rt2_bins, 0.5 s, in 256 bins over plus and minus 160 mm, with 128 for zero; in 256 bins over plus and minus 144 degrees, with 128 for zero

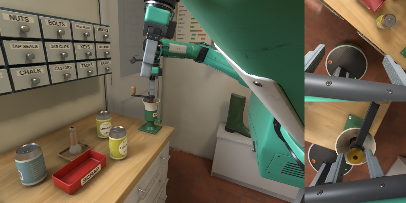R 565 -129 203, 0 1 -100, 48 -88 0, 39. L 432 205 360, 17 10 -98, 45 -89 -1, 110. Camera 257 563 412, 38 -87 -33, -91 -41 3

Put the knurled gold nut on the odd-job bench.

0 128 128 127 128 128 75 162 128 128 128 128 128 128 0
